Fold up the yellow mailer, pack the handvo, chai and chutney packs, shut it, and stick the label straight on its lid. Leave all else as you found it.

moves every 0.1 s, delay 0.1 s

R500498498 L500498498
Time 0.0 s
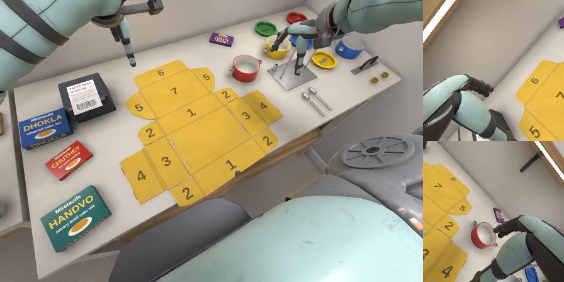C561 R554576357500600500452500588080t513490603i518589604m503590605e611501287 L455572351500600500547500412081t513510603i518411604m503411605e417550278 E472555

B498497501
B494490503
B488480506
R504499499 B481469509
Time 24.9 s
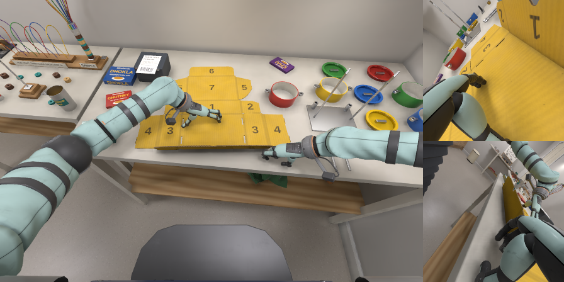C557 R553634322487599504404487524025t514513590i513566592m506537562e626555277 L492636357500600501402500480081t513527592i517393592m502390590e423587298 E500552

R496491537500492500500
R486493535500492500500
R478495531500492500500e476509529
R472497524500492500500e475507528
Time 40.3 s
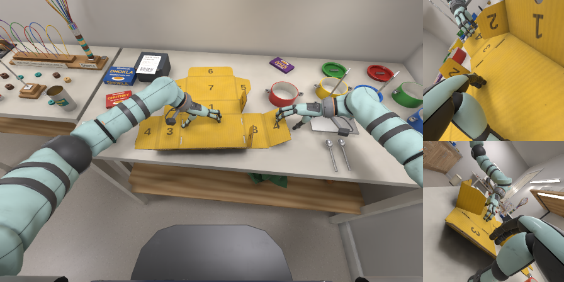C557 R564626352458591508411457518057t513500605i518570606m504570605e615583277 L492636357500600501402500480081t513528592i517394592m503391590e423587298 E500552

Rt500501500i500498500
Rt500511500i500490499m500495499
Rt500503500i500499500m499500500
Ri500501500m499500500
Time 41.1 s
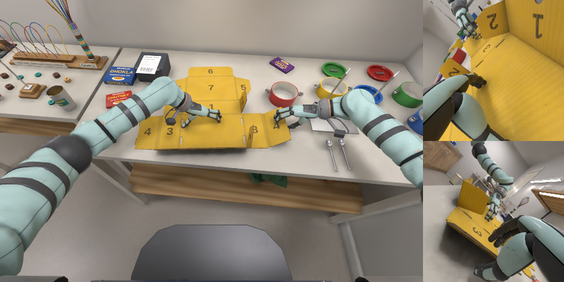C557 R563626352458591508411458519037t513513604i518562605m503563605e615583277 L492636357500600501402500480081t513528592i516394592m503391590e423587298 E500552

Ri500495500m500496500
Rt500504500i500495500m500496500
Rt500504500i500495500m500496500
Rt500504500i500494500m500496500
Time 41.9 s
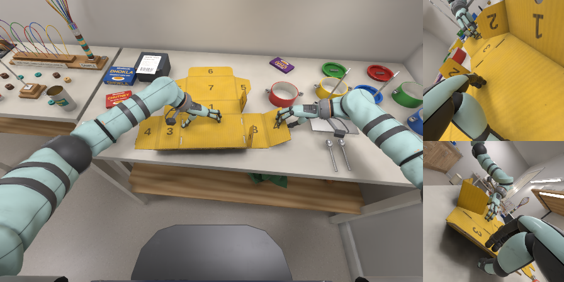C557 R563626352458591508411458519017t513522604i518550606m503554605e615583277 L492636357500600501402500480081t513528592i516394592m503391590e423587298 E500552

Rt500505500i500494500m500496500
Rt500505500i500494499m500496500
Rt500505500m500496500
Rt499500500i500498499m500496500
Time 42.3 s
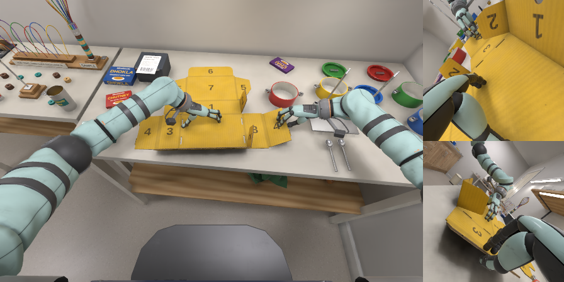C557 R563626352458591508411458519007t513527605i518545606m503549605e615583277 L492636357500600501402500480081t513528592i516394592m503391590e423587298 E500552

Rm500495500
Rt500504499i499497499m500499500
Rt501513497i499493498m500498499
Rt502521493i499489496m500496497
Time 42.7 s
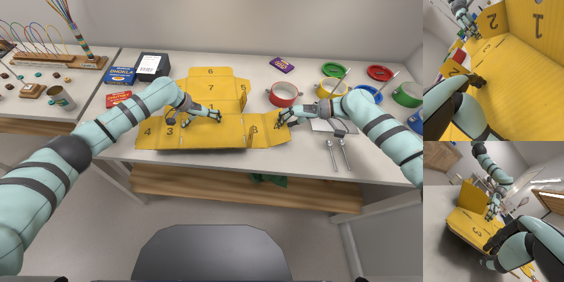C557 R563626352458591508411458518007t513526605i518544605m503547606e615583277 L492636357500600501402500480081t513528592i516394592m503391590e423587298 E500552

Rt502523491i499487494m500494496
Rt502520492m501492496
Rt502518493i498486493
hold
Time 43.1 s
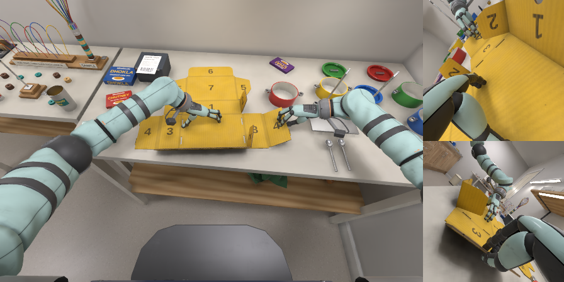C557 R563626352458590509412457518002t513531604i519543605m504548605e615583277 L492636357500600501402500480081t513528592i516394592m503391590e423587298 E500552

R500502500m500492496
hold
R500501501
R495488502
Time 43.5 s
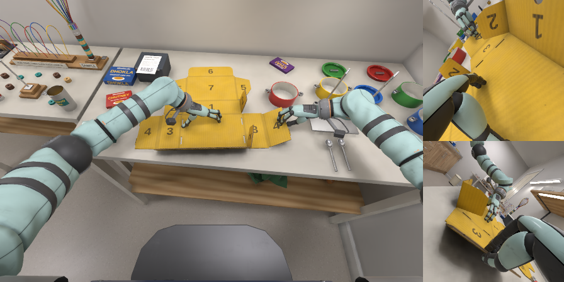C557 R563626352458590508412457518002t512531604i515543605m504547605e615583277 L492636357500600501402500480081t513528592i516394592m502391590e424587298 E500552

R489469502
R480459501499499496500
R472459500498498492500
R466464500498497488500
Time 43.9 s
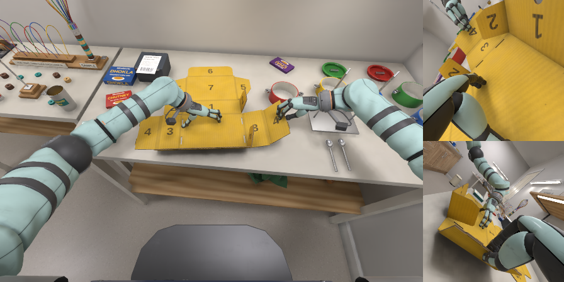C557 R556614352461592507410461518000t511533603i515542605m504545604e617576280 L492636357500600501402500480081t514528592i516394592m503391590e423587298 E500552

R461469500498497485500
R459476500497498484500
R457482500497498483500
R456489501497498483500
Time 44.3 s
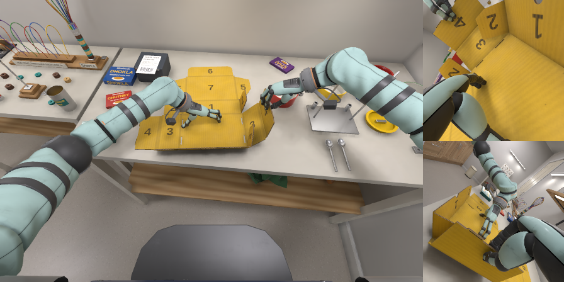C557 R540603351483599502403483515000t511533603i515542605m504545604e611565293 L492636357500600501402500480081t513528592i516394592m503391590e423587298 E500552

R455495500497499484500t504515494i502486493e467479534
R458501500498500485500
R461505501498500486500
R465509500498500489500
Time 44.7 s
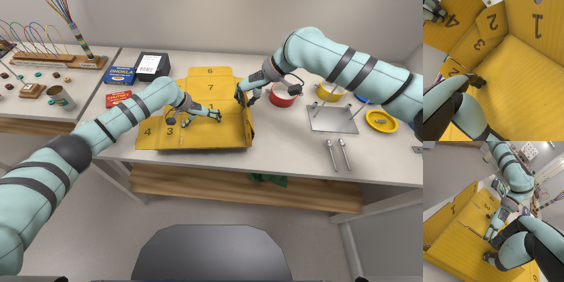C557 R523602350508600498401508514000t512533603i516543605m504546604e596557306 L492636357500600501402500480081t513528592i516394592m502391590e423587298 E500552

R470512500499500491500
R474513500499500493500
R479513500499500495500t504515494i500486494
R500501501500500503500
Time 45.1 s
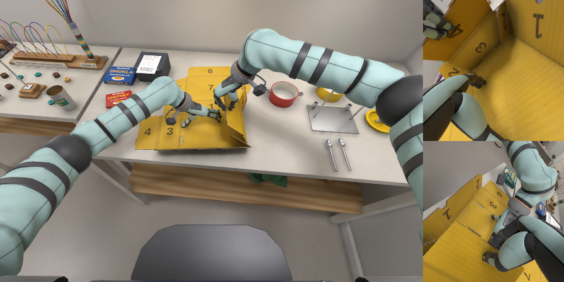C557 R511607350523597497404523513000t511531603i516543605m504545604e583556311 L492636357500600501402500480081t513528592i516394592m502391590e423587298 E500552

R526485501502500514500
R543480501503500519500
R549486501503500520500
R549494500502500520500i498489495
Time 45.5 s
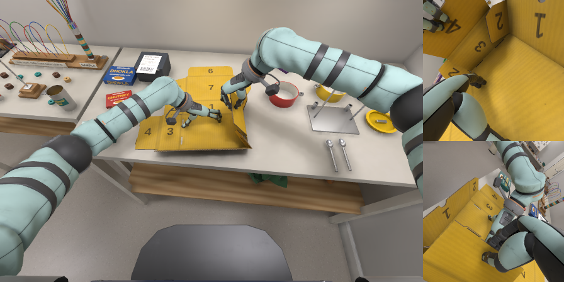C557 R522602350505600500401505514000t513532603i519541605m504545604e602559302 L492636357500600501402500480081t514528592i516394592m503391590e423587298 E500552

R548500500502500519500
R534502501502501513500
R515501500t504516494i495492496
hold
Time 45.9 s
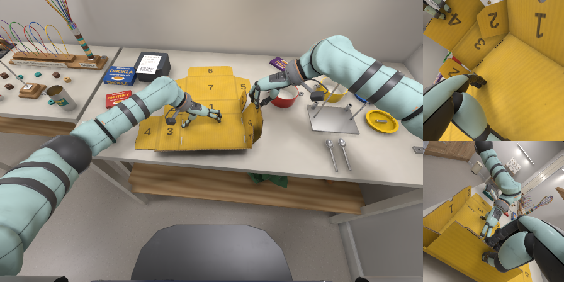C557 R538601351483599502403483515000t513532603i522540605m504545604e612564292 L491636357500600501402500480081t514528592i516394592m503391590e423587298 E500552

hold
R500500500t504514495i499490495m500496498 Lt499492505i501506504m501503503
Rt502506498i501495498m500498499
Rt501500500i501500500m500501500
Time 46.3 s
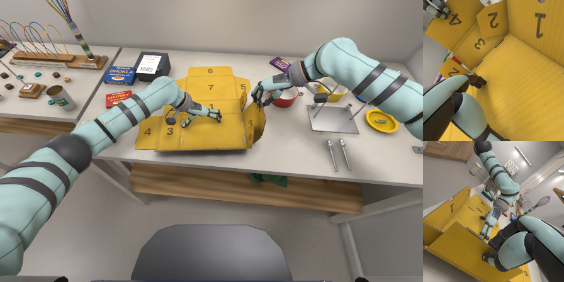C557 R538601351483599502403483515000t512532603i518541605m504545604e612565292 L492636357500600501402500480081t513527592i516394592m503391590e423587298 E500552

Rt500499500i500501500
Rt500498500i500502500m500502500
Rt501498500i500502500m500502500
Rt501496500i500504500m500504500 Lt500494504i501505503
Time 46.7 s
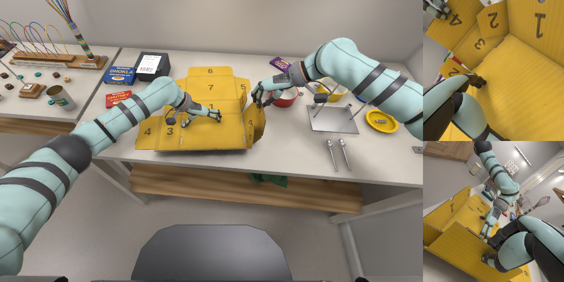C557 R538601351483599502403483515003t512530604i518543605m504547604e612565292 L492636357500600501402500480081t513527592i516394592m502391591e423587298 E500552

Rt501490500i500514500m500510500
Rt500485501i500518501m500515501
Rt500482501i499521500m500518501
Rt500483501i499518500m500516501
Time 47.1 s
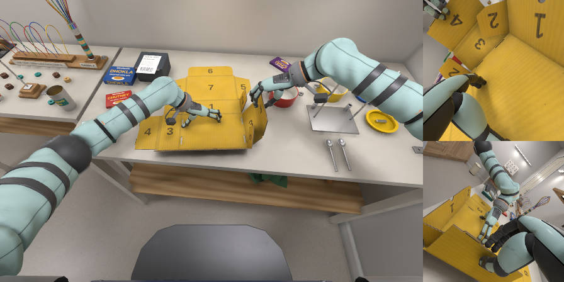C557 R538601351483599502403483515027t512518604i518558606m504559605e612565292 L492636357500600501402500480081t513527592i516394592m502391591e423587298 E500552

Rt500489500 Lm501502502
hold
Rt500500499
Rt500501500
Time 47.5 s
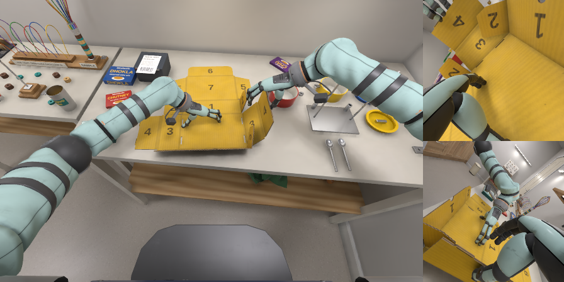C557 R538601351483599502403483515054t512505605i518572605m504572605e612565292 L492636357500600501402500480081t513527592i516394592m502391591e423587298 E500552

R504495500
R510489500
R512480501
R509472501
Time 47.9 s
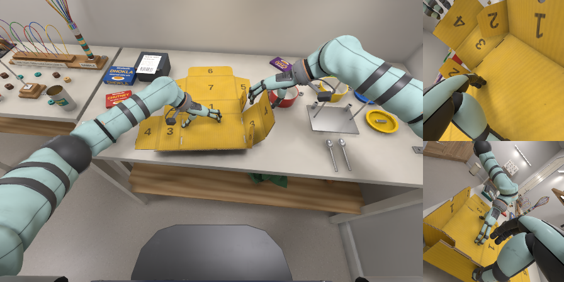C557 R541598351483599502403483515053t512506605i518573605m504572605e614562291 L492636357500600501402500480081t513527592i516394592m502391591e423587298 E500552

R505477500
R501490500
hold
L499509498
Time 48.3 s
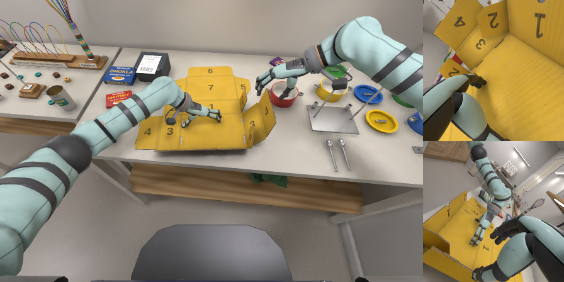C557 R543591351483599502403483515053t512507605i518573605m504572605e615559291 L492636357500600501402500480081t513527592i516394592m502391591e423587298 E500552

hold
R500499500 L499498498
L499483498
L499480499i501503502
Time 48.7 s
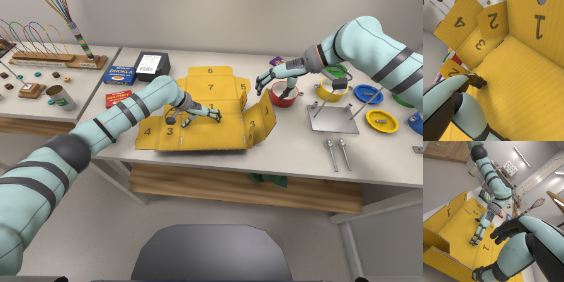C557 R543591351483599502403483515053t512507605i518573605m504572605e615559290 L491633356498600500402499480081t513523595i517397595m503392592e422585297 E500552

L499488498t500506496i501495497m500500501
L500495497
hold
hold
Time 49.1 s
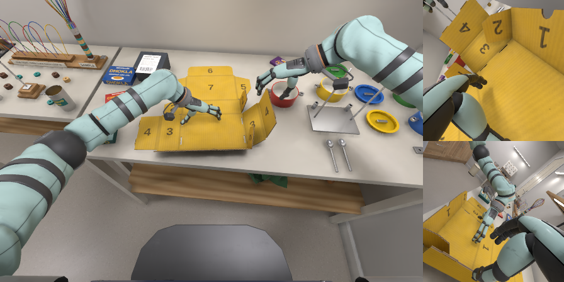C557 R543591350483599502403483515053t512507605i518573605m504572605e616558290 L491630355498600500402498481081t513528592i518393592m503392593e421584298 E500552

Lt500500501i500501501m500502501
Lt500496504i498506505m500520505
Lt501490508i496512509m500554496
Lt501485510i496515510m501563478
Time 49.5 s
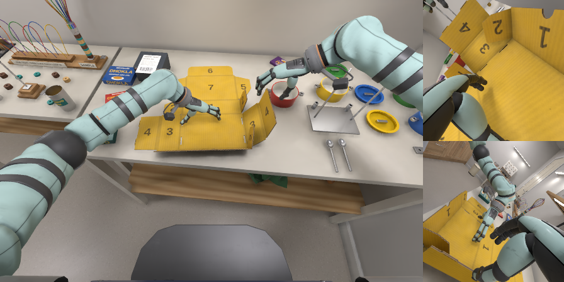C557 R543591350483599502403483515053t512507605i518573605m504572605e615558289 L491630355498600500402498481081t513525595i516398596m503415598e421584298 E500552

Lt500486508i497513508m502548465
hold
Lt499495502
hold
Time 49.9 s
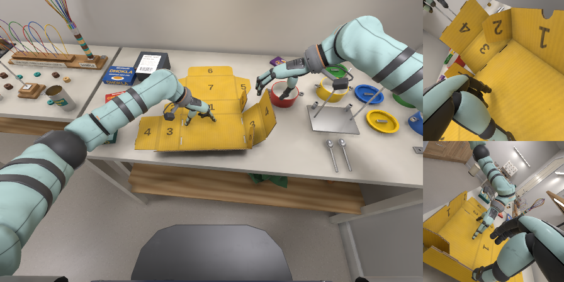C557 R543591350483599502403483515053t512507605i518573605m504572605e615559289 L491630355498600500402498481062t513512603i513412604m505463564e421584298 E500552

R499499499t500498500i500501500m500502500 L499498499t500498501i500501501
R487499499500504499500t500493500i500507500m500507500 L496485493500499499500t500493501i500506501
R470500499499511498500t500487500i500512500m500513500 L490468486500498498500t500490499i500512495
R461504499498516497500t501484498i500512499m500516499 L486460482501498497500t500488494i500513490
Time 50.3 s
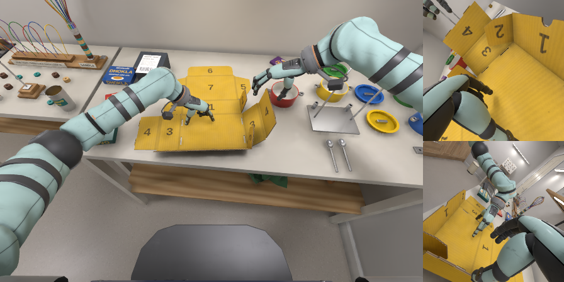C557 R537591350485599503404484522066t512500605i518579606m504578606e613558291 L489624353499600500402499479051t513505604i513419605m505463563e416582297 E500552

R460511498498517496500t501483495i500517495m500518496 L484459479501497497500t500487488i500512487
R463516499498516496500t500484492i500518491m500518492 L482464474500497497500t500489488i500509491
R465519499498516496500t501482489i500517490m500517490 L479471468500497497500t500492492i500503495
R468524499498517496500t499486491i500514491m500512492 L477482464500498497500t500496496i500503498
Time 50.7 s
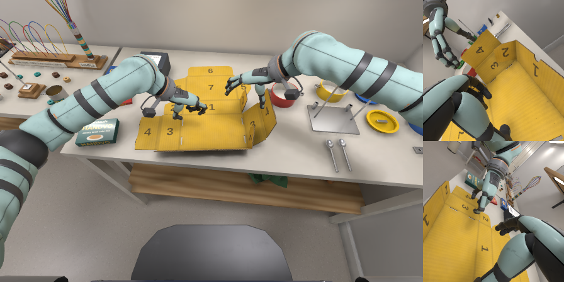C557 R523597350491600502410491543080t513482600i518597600m503598600e609558296 L484610344503600502403504475031t513491593i513432592m505463563e406577294 E500552

R472528499499517496500t500492494i500508494m500508495 L475491460500498497500t500497498
R480533499499516496500t499497497m500504497 L474497459500497497500t500498499i500501500
R487536499498516496500 L474499459499497497500t500495499i500503499m500500498
R494538499498515497500t500499499i500501499 L474502459499498497500t500499500i500501500m500500499
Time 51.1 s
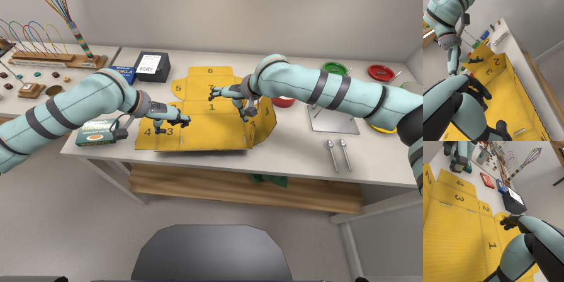C557 R512613350498600500425499566080t513472592i518607592m503608593e597565302 L472606325508600504405509471025t513487590i513434591m505463562e387575277 E500552

R498539499499512497500 L474505459500497498500t500501500e472498456
R500539499500507498500 L477514464500497498500i500499501m500500501
R501539499 L479525471500498497500t500501500
R501530499 L482535483500498498500
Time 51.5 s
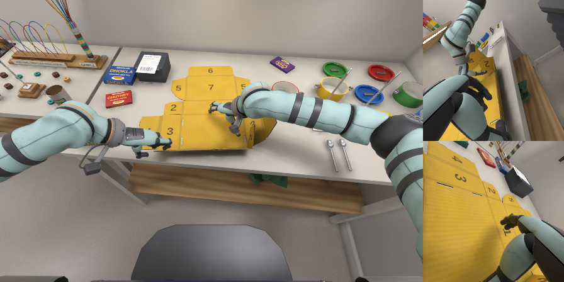C557 R512631350501600499434502575080t513471592i518608592m503608593e593575301 L462613310512599505407513467026t513487590i513435591m505463562e376575257 E500552

R501518499 L486541495
R501512499 L488543505
R501512499 L489541513500500500500
R501512500 L489526522500502500500
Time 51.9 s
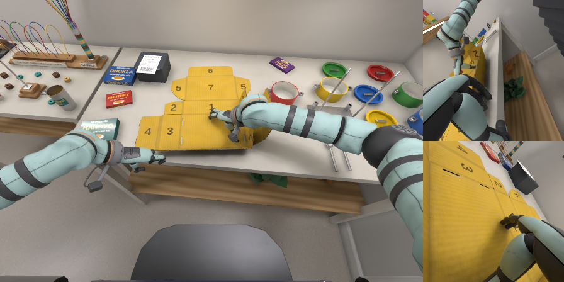C557 R511636351499600501434499575080t513470591i518608591m503610591e592579300 L456632312513599505407514466026t513487590i513434592m505463563e378583252 E500552

Rm500498503 L488506529500505500500
Rt500502502i500499501m500499502 L493494534500507501500
Rt500505504i500497502m500497502 L500488537500508501500
Rt501509507i500494504m500496503 L510487537500508500500
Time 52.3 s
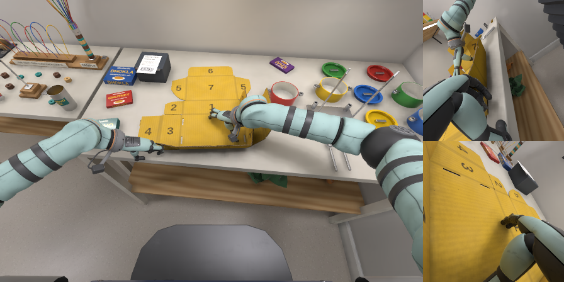C557 R511636352500600501434499575080t512470590i517608591m503611590e592579301 L453632326514599503404514475026t513487590i513435592m505463563e382583263 E500552

Rt501512508i500492505m500495503 L519490534500508500500
Rt501513509i500492505 L526493527500507501500
Rm500495503 L530496519500507501500
L531499510500507500500
